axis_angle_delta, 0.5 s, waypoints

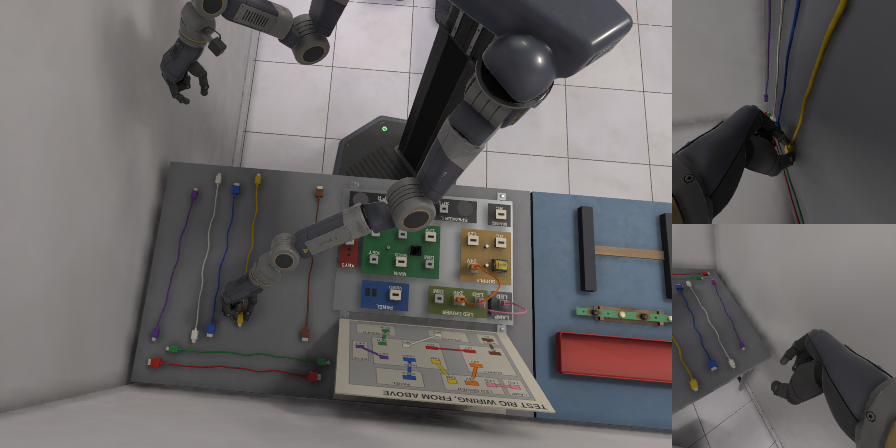R 528 -237 232, 3 22 -97, 100 -10 0, 16, tips 14 25 125, 16 69 126, 6 43 74, -10 40 66, -22 39 60. L 727 218 13, 46 58 -67, -78 62 0, 4, tips 15 -32 125, 16 -58 126, 6 -44 74, -10 -40 66, -21 -39 59. Base. Camera 566 396 1206, -14 -20 -97, -83 56 1

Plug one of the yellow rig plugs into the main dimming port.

right position: 0.0 0.5 -0.4; rotation: -0.74 0.14 -0.66 1.5; gripper: 1.7; thumb: 0.0 0.0 0.0; index: 0.0 0.0 0.0; middle: 0.0 0.0 0.0; ring: 0.0 0.0 0.0; little: 0.1 0.0 0.0
left position: -0.3 -1.1 5.8; rotation: -0.79 0.18 0.59 4.8; gripper: 0.0; thumb: 0.1 -0.7 -0.2; index: 0.1 0.8 -0.3; middle: 0.0 0.0 -0.5; ring: 0.0 0.0 -0.5; little: 0.1 0.0 -0.5
base: 0.0 0.0 0.0
